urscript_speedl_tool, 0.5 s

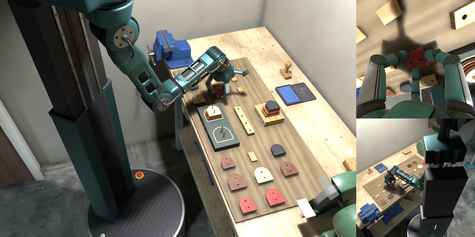R 172 985 1020, 0 100 0, -65 0 -76, 44, tips 0 -29 152, 27 15 152, -26 15 152. Base. Camera 1870, -1 75 66, 100 1 0

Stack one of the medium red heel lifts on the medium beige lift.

speedl(in_tool([0.036, 0.087, -0.125, 0.00, 0.00, 0.00]), a=5)
rq_move(204)
set_thumb([0.000, 0.000, 0.000])
set_index([0.000, 0.000, 0.000])
set_middle([-0.002, 0.001, 0.001])
set_base([0.000, 0.000, 0.000])
